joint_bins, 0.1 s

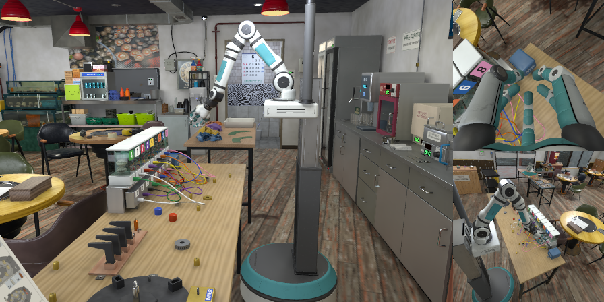R joints 0 30 129 -133 30 -38, 608 -88 1135, 63 -36 -69, -72 8 -69, 33, tips 0 -25 147, 23 -7 146, 14 20 146, -14 20 147, -24 -7 147. Torso joints 919. Base. Camera 138 2084 1418, 12 -97 -21, -99 -12 -1

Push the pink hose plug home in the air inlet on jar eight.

128 128 128 128 128 128 72 128 121 130 135 126 130 133 134 130 123 135 130 120 126 131 128 128 128 128
